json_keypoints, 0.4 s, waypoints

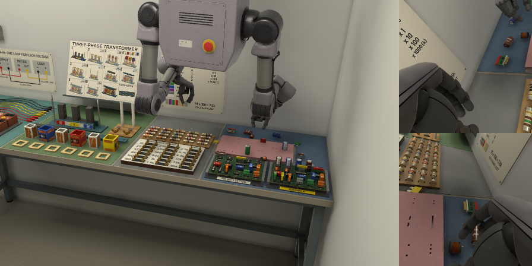R 419 -165 66, -30 3 -95, 36 93 -8, 21, tips 15 22 124, 23 72 125, 5 43 74, -11 40 66, -27 37 60. L 367 213 157, 0 0 -100, -82 57 0, 19, tips 15 -30 124, 22 -64 126, 5 -64 125, -11 -40 66, -27 -38 59. Base. Camera -1357 -481 844, 85 30 -42, 35 -94 3
{"right": {"points": [455.8, -168.7, 179.9, 412.2, -183.9, 67.3, 426.7, -146.0, 63.9], "thumb": [15.1, 21.8, 124.0], "index": [22.7, 71.6, 125.3], "middle": [5.0, 43.3, 74.4], "ring": [-11.3, 39.9, 66.0], "little": [-27.0, 37.4, 59.5]}, "left": {"points": [366.1, 213.3, 276.7, 350.7, 224.6, 156.6, 382.7, 202.3, 156.8], "thumb": [14.9, -29.8, 124.0], "index": [22.0, -64.0, 125.5], "middle": [5.0, -63.7, 125.1], "ring": [-11.3, -40.0, 65.9], "little": [-27.1, -37.7, 59.3]}, "base": [0.0, 0.0, 0.000]}

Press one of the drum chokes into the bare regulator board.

{"right": {"points": [475.8, -153.1, 156.1, 426.5, -172.5, 46.5, 435.4, -132.4, 43.1], "thumb": [15.1, 22.4, 124.1], "index": [22.6, 72.2, 125.2], "middle": [5.0, 43.2, 73.7], "ring": [-11.3, 39.9, 66.3], "little": [-27.4, 37.3, 58.3]}, "left": {"points": [366.4, 213.6, 276.7, 351.0, 224.6, 156.7, 382.8, 202.4, 156.8], "thumb": [14.8, -29.9, 124.0], "index": [21.9, -63.9, 125.5], "middle": [5.0, -63.4, 124.7], "ring": [-11.3, -40.1, 65.9], "little": [-27.3, -37.4, 59.1]}, "base": [0.1, 0.1, 0.000]}
